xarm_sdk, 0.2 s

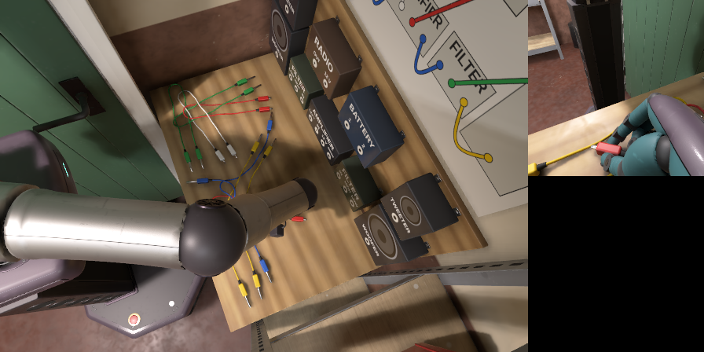R 400 -136 14, -42 -49 -76, -76 65 0, 1, tips 16 35 125, 16 57 126, 6 44 71, -10 40 63, -21 39 58. Base. Camera 404 -234 892, 15 27 -95, 92 -38 4
arm.set_servo_cartesian([399.9, -135.7, 13.7, -180.0, -40.1, -130.8])
arm.set_gripper_position(5)
arm.move_thumb(16.2, 34.6, 124.5)
arm.move_index(16.2, 56.6, 125.8)
arm.move_middle(6.4, 43.7, 71.5)
arm.move_ring(-9.8, 40.2, 63.4)
arm.move_little(-21.3, 39.2, 57.6)
base.move(0.0, 0.0, 0.0)

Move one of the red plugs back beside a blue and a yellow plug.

arm.set_servo_cartesian([399.7, -136.5, 17.1, -180.0, -40.1, -130.8])
arm.move_thumb(17.1, 58.2, 115.9)
arm.move_index(19.8, 32.9, 115.3)
arm.move_middle(6.3, 43.7, 69.1)
arm.move_ring(-9.8, 40.2, 61.2)
arm.move_little(-20.3, 40.2, 54.6)
base.move(0.0, 0.1, 0.0)
